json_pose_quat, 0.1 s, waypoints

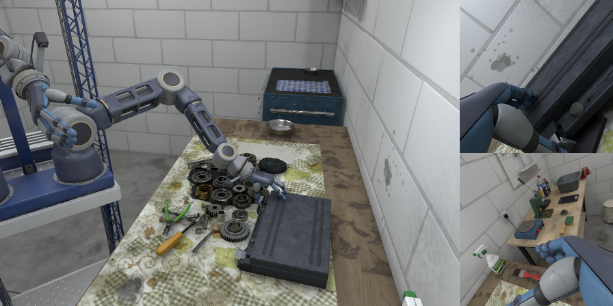R 592 110 482, 50 77 -40, 75 -61 -25, 81, tips 13 -10 103, 18 89 104, 3 90 105, -11 90 102. L 538 656 50, 30 24 -93, -71 -59 -38, 81, tips 13 9 104, 18 -87 105, 3 -87 105, -11 -88 102. Camera 1244 5 717, -73 50 -46, 56 83 0
{"right": {"position": [0.592, 0.110, 0.482], "rotation": [0.327, -0.783, -0.294, -0.440], "gripper": 0.081, "thumb": [0.013, -0.010, 0.103], "index": [0.018, 0.089, 0.104], "middle": [0.003, 0.090, 0.105], "ring": [-0.011, 0.090, 0.102]}, "left": {"position": [0.538, 0.656, 0.050], "rotation": [0.173, -0.887, 0.420, -0.086], "gripper": 0.081, "thumb": [0.013, 0.009, 0.104], "index": [0.018, -0.087, 0.105], "middle": [0.003, -0.087, 0.105], "ring": [-0.011, -0.088, 0.102]}}

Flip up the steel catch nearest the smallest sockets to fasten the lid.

{"right": {"position": [0.592, 0.109, 0.482], "rotation": [0.327, -0.783, -0.294, -0.441]}, "left": {"position": [0.541, 0.660, 0.050], "rotation": [0.153, -0.891, 0.422, -0.074], "gripper": 0.080, "middle": [0.003, -0.086, 0.105], "ring": [-0.010, -0.087, 0.102]}}
